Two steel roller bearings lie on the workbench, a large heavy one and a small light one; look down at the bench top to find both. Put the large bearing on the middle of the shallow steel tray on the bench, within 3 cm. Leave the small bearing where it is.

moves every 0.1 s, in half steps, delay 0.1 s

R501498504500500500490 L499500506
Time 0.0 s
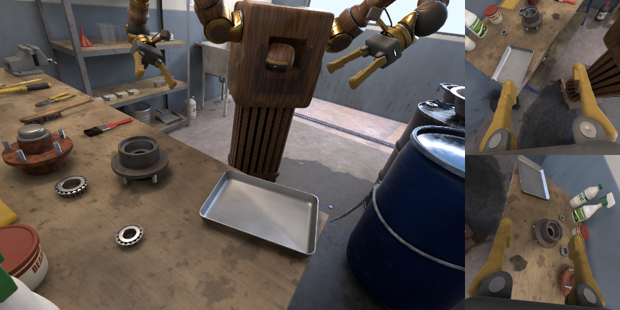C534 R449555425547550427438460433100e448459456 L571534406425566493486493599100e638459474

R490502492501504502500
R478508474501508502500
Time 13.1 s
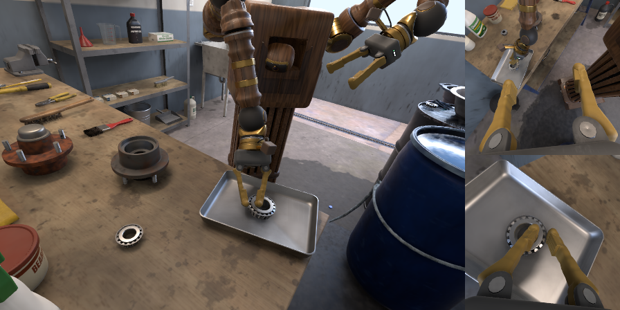C534 R521601352506571430400501493014e495492419 L571534406425566494486493599100e638458474

R494502506502500503519
R496498508
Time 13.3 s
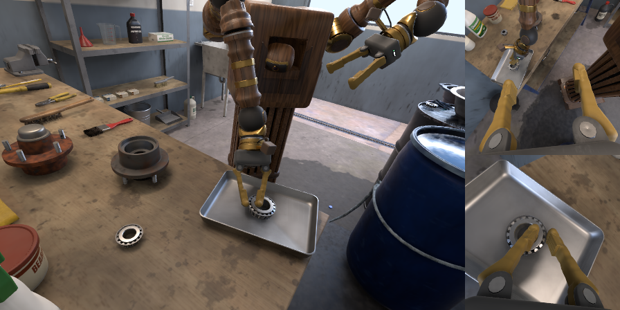C534 R521601352506571430400501493014e494493419 L571534406425566494486493599100e638459474

R494484516
R494468530e497492502
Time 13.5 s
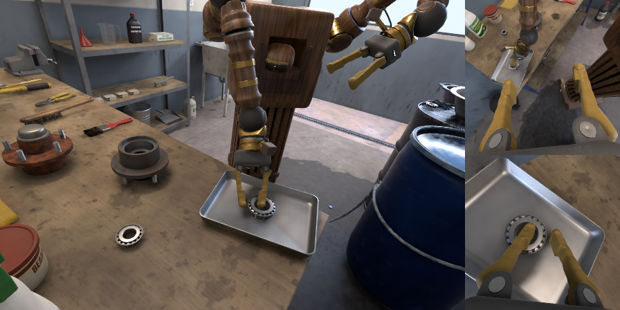C534 R521601352505572431400500493033e495492419 L571534406425566494486493599100e638459474

R493452543500500500500e483476507
R493438548500500500540
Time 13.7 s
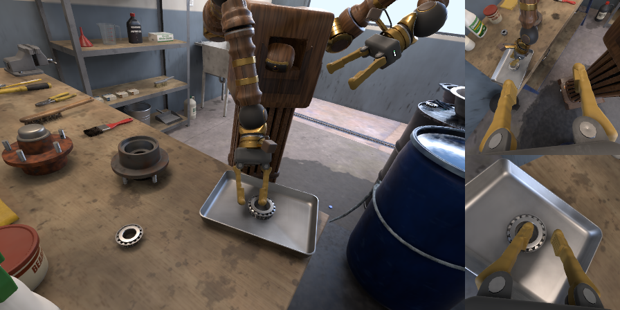C534 R521599353505572431400500492033e494491420 L571534406425566494486493599100e638459474

R494426545500500500540
R495418539500500500540
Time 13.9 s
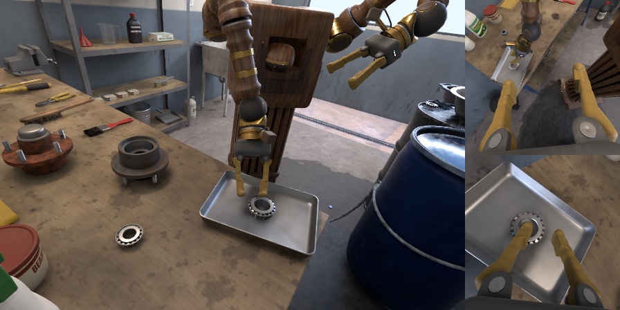C534 R521595357505572431400500492043e492486421 L571534406425566494486493599100e638458474

R496414534500500500538
R495416529
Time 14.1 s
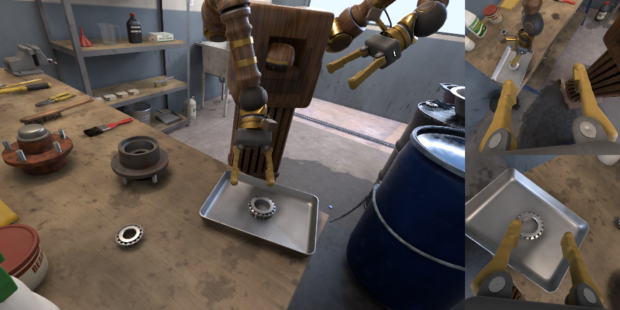C534 R520589360506572431400500492082e490481424 L571534406425566494486493599100e638458474

R495426525
R494442521e524466525
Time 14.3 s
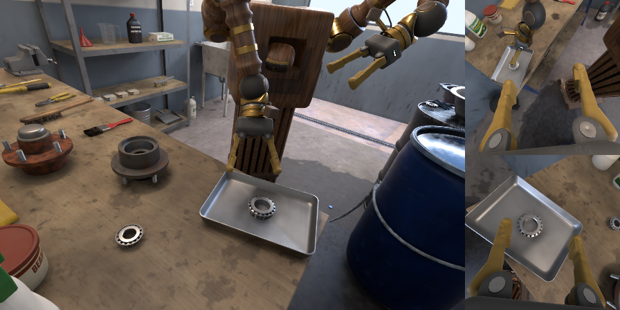C534 R520582362506572431400501492100e489475427 L571534406425566494486493599100e638458474

R496462515e526484514
Re526500502
